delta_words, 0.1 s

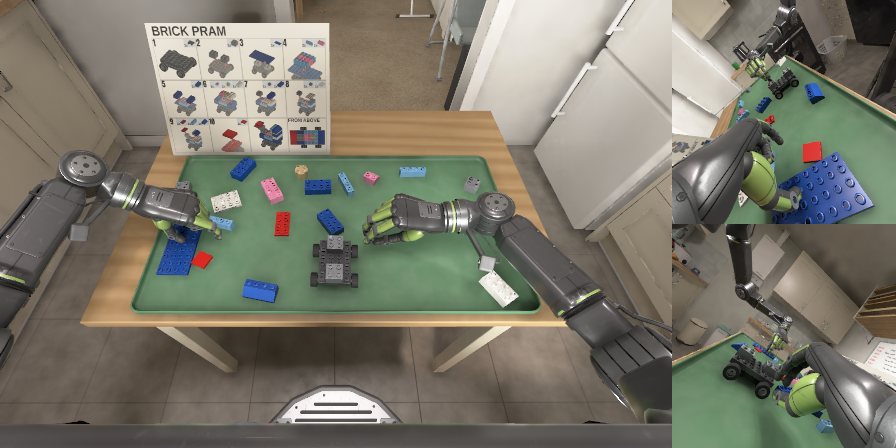R 77 535 337, -69 72 1, -72 -69 2, 11, tips 15 34 124, 24 60 126, 6 60 125, -10 40 66, -21 39 60. L -287 561 355, 17 99 0, -98 17 -1, 46, tips 14 -5 121, 15 -88 122, 6 -44 74, -10 -40 66, -21 -39 60. Base. Head 0 55. Camera 594, 0 82 57, 100 0 0

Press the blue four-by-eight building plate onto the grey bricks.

R right 0 open 1t500500500i500500499m500500500r500500500l500500500 L right 4 away 7 tipaway 0 close 1t500500500i500500500m500500500r500500500l500500500 B500500500 E501500
